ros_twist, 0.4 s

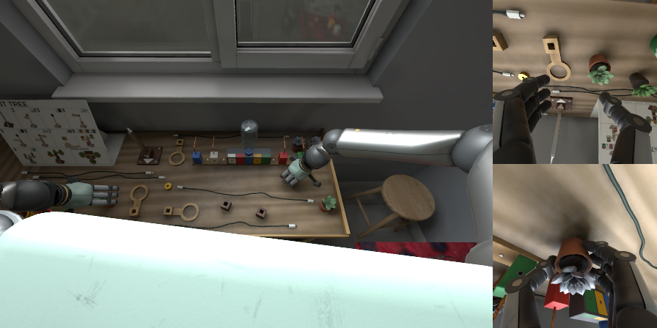R 502 -139 798, 15 19 -97, -79 61 0, 46, tips 0 -35 145, 23 20 146, 0 30 146, -23 21 146. L 287 549 904, 34 3 -94, -11 99 -1, 77, tips 0 48 145, 23 -46 147, 0 -46 146, -23 -45 147. Base. Camera 119 10 1554, 48 6 -88, 12 -99 0

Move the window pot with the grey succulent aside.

right_twist: {linear: {x: -0.036, y: -0.010, z: 0.054}, angular: {x: 0.00, y: 0.00, z: 0.00}}
right_gripper: {position: 0.031}
right_thumb: {thumb_x: 0.000, thumb_y: 0.000, thumb_z: 0.000}
right_index: {index_x: 0.000, index_y: 0.000, index_z: 0.000}
right_middle: {middle_x: 0.000, middle_y: 0.000, middle_z: 0.000}
right_ring: {ring_x: 0.000, ring_y: 0.000, ring_z: 0.000}
left_twist: {linear: {x: 0.000, y: 0.000, z: 0.000}, angular: {x: 0.00, y: 0.00, z: 0.00}}
left_gripper: {position: 0.077}
left_thumb: {thumb_x: 0.000, thumb_y: 0.000, thumb_z: 0.000}
left_index: {index_x: 0.000, index_y: 0.000, index_z: 0.000}
left_middle: {middle_x: 0.000, middle_y: 0.000, middle_z: 0.000}
left_ring: {ring_x: 0.000, ring_y: 0.000, ring_z: 0.000}
cmd_vel: {linear: {x: 0.000, y: 0.000}, angular: {z: 0.000}}
